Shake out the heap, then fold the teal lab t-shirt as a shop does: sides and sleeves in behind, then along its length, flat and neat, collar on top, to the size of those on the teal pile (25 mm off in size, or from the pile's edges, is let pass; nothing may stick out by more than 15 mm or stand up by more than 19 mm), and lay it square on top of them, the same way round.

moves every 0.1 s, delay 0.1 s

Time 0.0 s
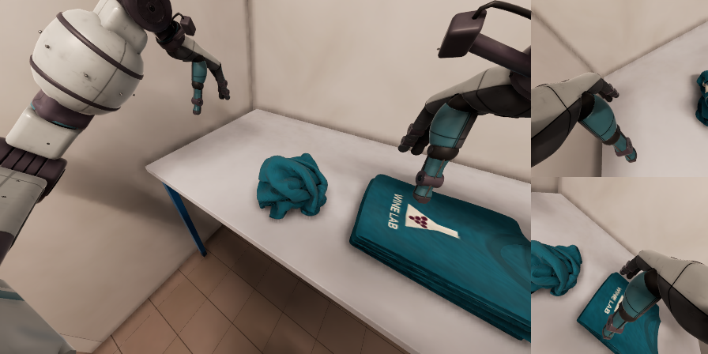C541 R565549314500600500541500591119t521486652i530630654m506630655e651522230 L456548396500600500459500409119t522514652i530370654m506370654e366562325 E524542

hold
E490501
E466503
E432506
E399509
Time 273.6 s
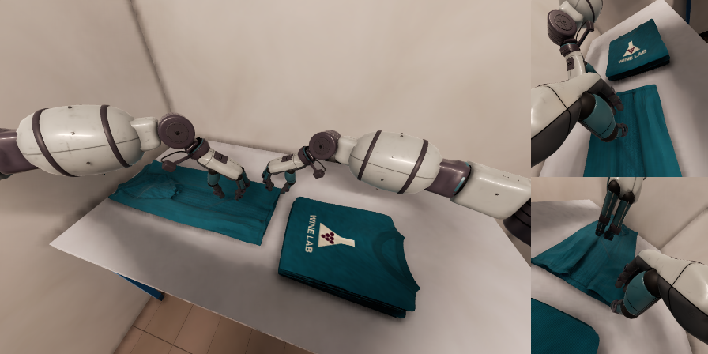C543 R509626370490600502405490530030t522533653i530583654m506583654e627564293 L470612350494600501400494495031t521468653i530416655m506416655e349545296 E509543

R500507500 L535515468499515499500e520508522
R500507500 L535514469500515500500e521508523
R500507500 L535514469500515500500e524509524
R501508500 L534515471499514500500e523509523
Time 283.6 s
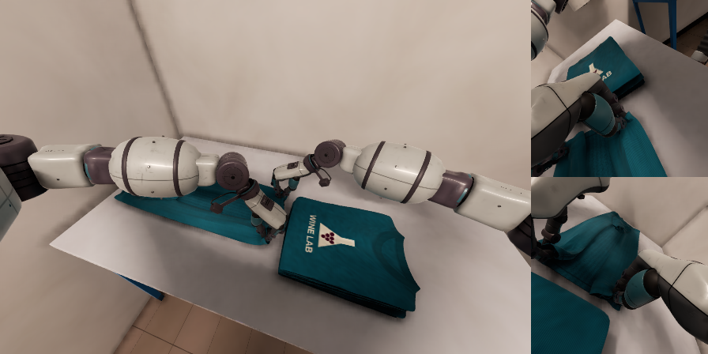C543 R514633369490599503405490529000t522551653i530565655m506562654e630568289 L500633326495600501405494530000t522456653i530439654m508440653e371556316 E509543

hold
hold
R501500500t504534484 L500499501
R501499500t503523490i499485493m500497497 L500498500t503476491i499513494m499503497
R500498500t501501497i499506499m500510500 L500498500t501495498i499493500m498488500
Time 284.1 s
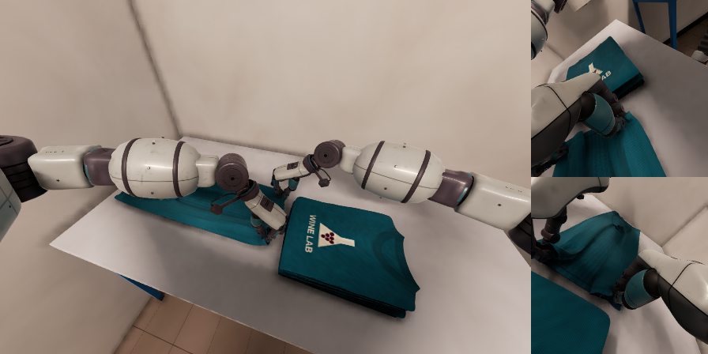C543 R514633370491600503405490529000t522551653i530565655m506562654e630568289 L500633326495600501405495530000t522456653i530439654m508440653e371556316 E509543

Rt500485500i499514500m500514500 L500498500t500509500i499481500m498478502
R500498500t500481501i499518500m500517501 Lt500513501i499480500m499480501
R500498500t500481501i500514499m500514501 L500498500t500514502i499483500m500487501
R500498500t499493501i500505500m500507501 Lt500506501i500493500m500494500
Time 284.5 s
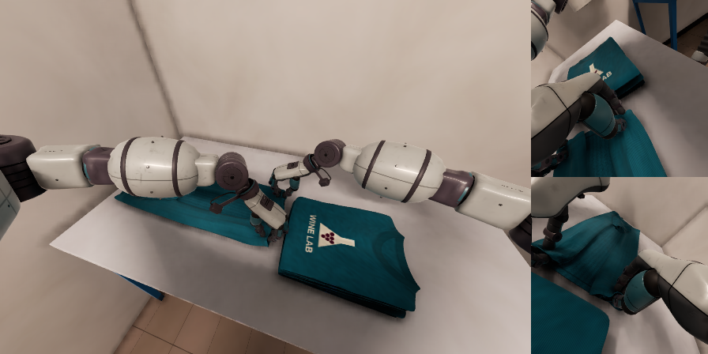C543 R514632370491600503405490529016t522540653i530578655m506575654e630568289 L500632326495600501405495530018t522461652i530424654m506422654e371556316 E509543

R500499500t500499500 L501498500t500501500i500499500
R500498500
R500498500i500499500 L500498500m500498500
R500498500 L500498500i500501500
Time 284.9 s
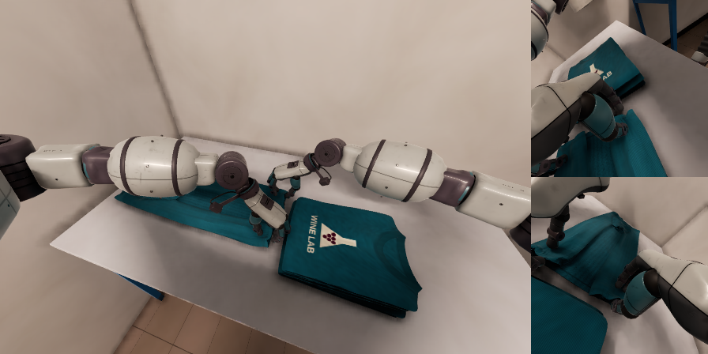C543 R514631370491600503405490530029t522533653i530583655m506582655e630567289 L500631326495600501405495530029t522467653i530417654m506417654e371556316 E509543

L500498500
R500499500 Lm500501500
Lm500502500
hold
hold
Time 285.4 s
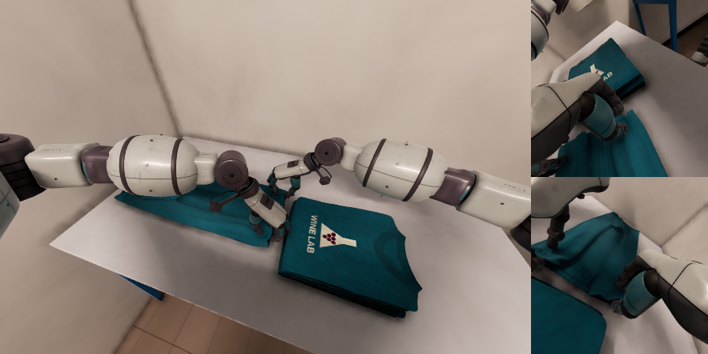C543 R514631370491600503405490530029t522533653i530582655m506582655e630567289 L500631326495600501405495530029t522467653i530418654m506417654e370555316 E509543

R500497500t500497500i500503500m500504500 L500498500t500504500i500495500m500496500
R500494500500500499500t500493500i500507500m500507500 L500495500500500499500t500507500i500492500m500492500
R500491500499500498500t500492500i500508500m500508500 L500491500500500498500t500508500i500492500m500492500
R499489500499500497500 L499489500499500497500
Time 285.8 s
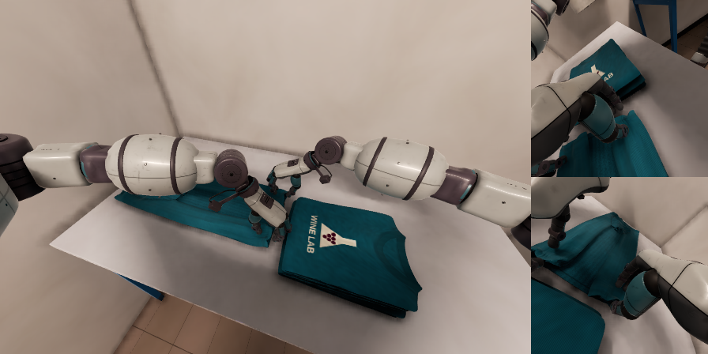C543 R514629370491600503405491530038t521529653i530587655m506587655e630567289 L500629326496600501405496530039t521471653i530412654m506412654e370555316 E509543

R499487501499500497500 L499487500499500497500
R498487501499500497500 L498487501499500497500
R494490504 L493490501e492494494
R490493507 L488494502499500499500e488495491
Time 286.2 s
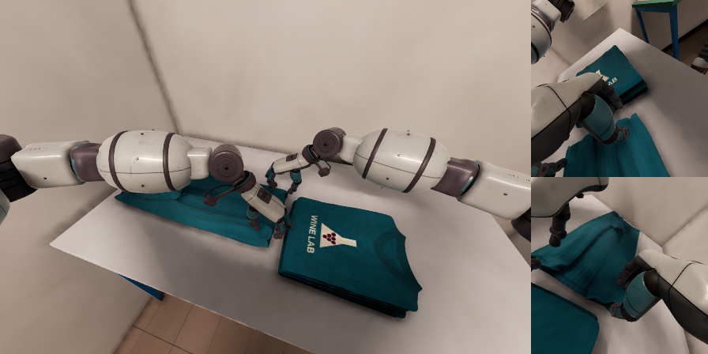C543 R514624370495600502405495530045t521525653i530591655m506591655e629563291 L500624326500600500405500530046t521475653i530409654m506409654e368554314 E509543

R488497508499500499500 L487496502499500499500e487497490
R489497508 L487497502e488499490
R492498506500500499500 L490498501500500499500e491499492
R495498504 L493499501
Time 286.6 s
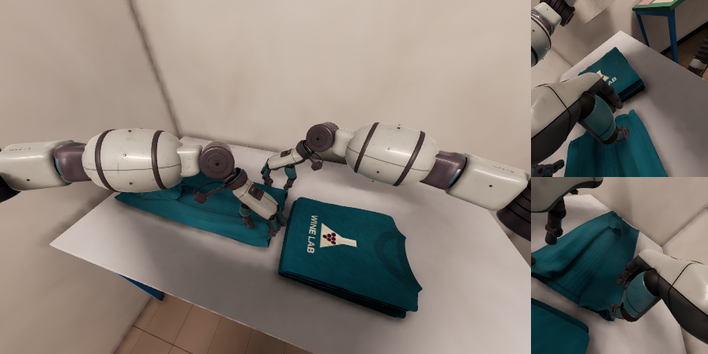C543 R510623373496600501405496530046t521525653i530591655m506591655e625562296 L495622327501600499405501530046t521475653i530409654m506409654e363553310 E509543

R498499502
R499499501
hold
L500500500
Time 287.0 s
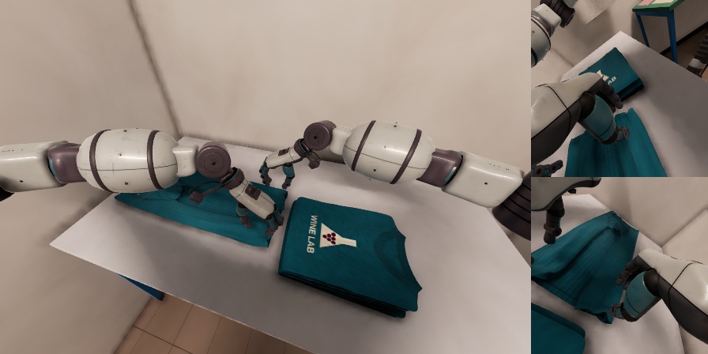C543 R508622374497600501405497530046t521525653i530591655m506591655e623561297 L493622327502600500405502530046t521475653i530409654m506409654e362553309 E509543

R500501500t500502500i500498500m500498500 Lt500498500i500501500m500501500
R500503500t500504500i500497500m500499500 L499502500t500496500
R500505500t500502500i500498500m500499500 L498505500t500492499i500504499
R500509499m500499500e500500500 L497508500499500499500t500499500i500501500
R500512499 L496511500t500502500m500501500
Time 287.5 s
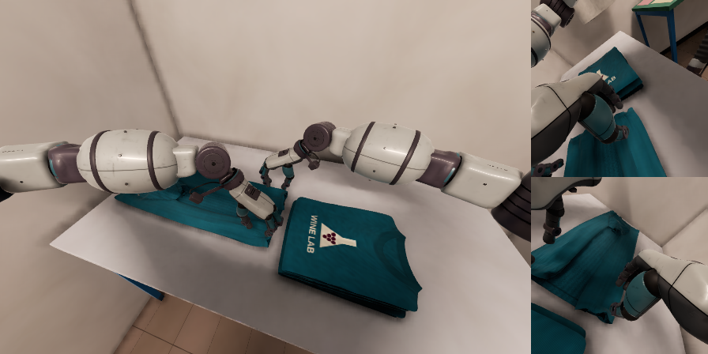C543 R508623374497600501405497530041t522528653i530588655m506590655e623562297 L493623327502600500405502530041t522471653i530411654m506410654e361553309 E509543

R500514499 L495513500
R500515499 L496514500
R500515500 L498514500
R500513500 L500513499
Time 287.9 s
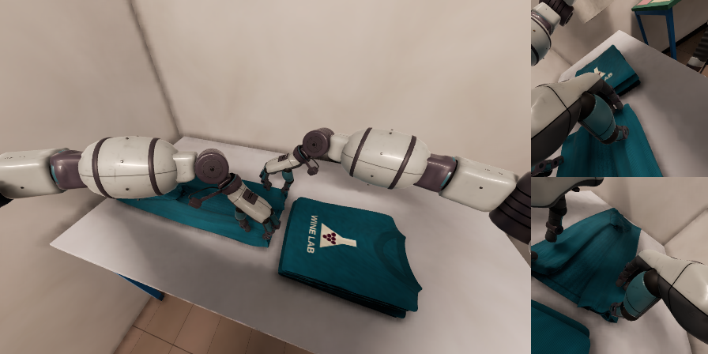C543 R508628373497600501405497530041t522527653i530588655m506589655e623564297 L491628327503600499405503530042t521473653i530411654m506411654e360556307 E509543

R500510500 L500510499
R500507500 L500508500
hold
hold
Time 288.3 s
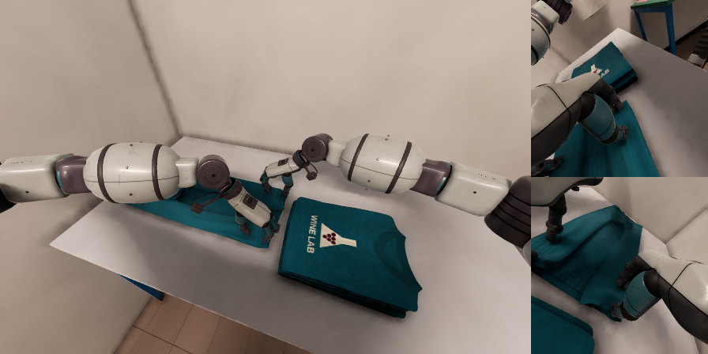C543 R509633373497600501405497530041t522527653i530588655m506589655e623566296 L491633327503600499405503530042t521473653i530411654m506411654e361558307 E509543

L500500500
hold
R500501499
R500502500 L500501500
R500503500 L500503500
